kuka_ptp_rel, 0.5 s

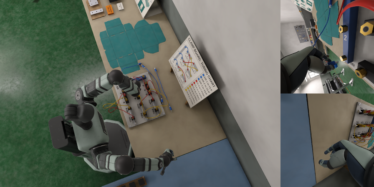R joints 156 16 -18 115 -13 -19 -141, 496 -344 940, 63 -38 -67, -18 78 -60, 13, tips 13 22 105, 13 58 106, 5 36 62, -8 34 56. L joints 132 -5 15 114 68 -44 39, 330 310 898, -69 16 -71, -22 -98 0, 4, tips 12 -27 105, 13 -49 106, 6 -37 54, -8 -35 48. Torso joints 657. Base. Camera 315 -369 2408, 8 33 -94, 94 -33 -4

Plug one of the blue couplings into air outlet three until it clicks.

R: GRIP(13.1)
L: PTP_REL {A1 -2.69, A2 -0.42, A3 0.02, A4 -0.35, A5 -0.13, A6 2.18, A7 3.89}
L: GRIP(0.0)
